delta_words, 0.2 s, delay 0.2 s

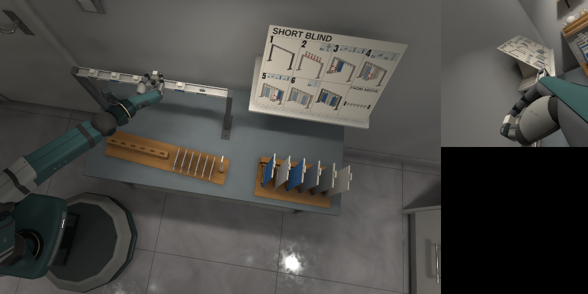R -207 910 507, 13 19 97, 99 5 -14, 5, tips 15 32 124, 16 60 126, 7 44 68. Base. Camera 1316, 1 96 27, 100 -1 0

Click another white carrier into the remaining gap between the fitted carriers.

R down 9 tipaway 0 close 5t500504499i500495499m500500500 B500500500
